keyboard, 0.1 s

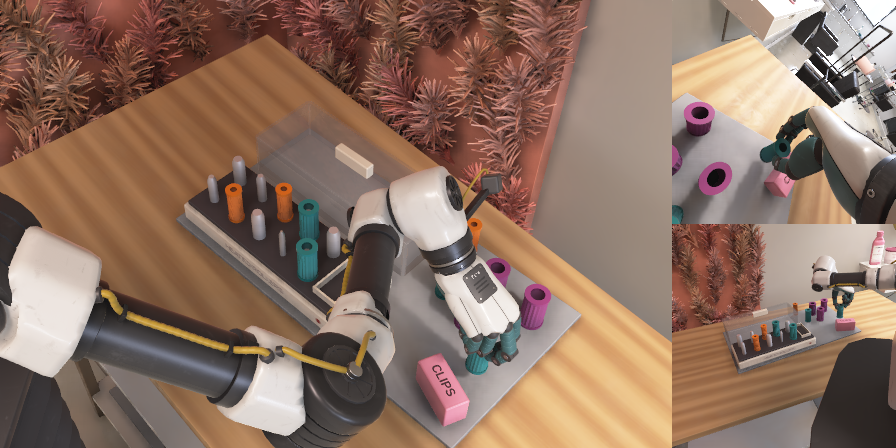R 196 956 633, 1 100 0, 68 -1 -73, 24, tips 14 27 124, 24 66 126, 6 66 125, -10 40 62, -21 39 56. Base. Camera 1875, 0 75 66, 100 -1 0

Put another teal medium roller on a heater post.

> a6 r12 w16 q2 x15 little -1 0 -2
